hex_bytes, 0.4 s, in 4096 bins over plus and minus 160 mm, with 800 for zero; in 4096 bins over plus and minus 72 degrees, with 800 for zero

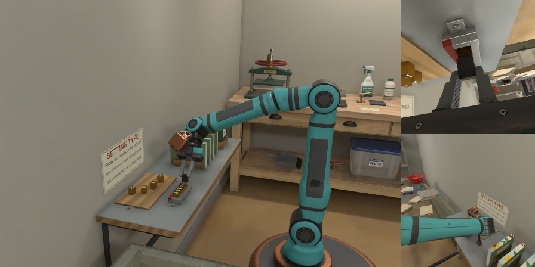R -61 663 1384, -23 69 -69, 95 -1 -32, 24. Base. Camera 738, 0 33 94, 100 -1 0

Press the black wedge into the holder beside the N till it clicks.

8807FB8977F17F37FAFFF800800800
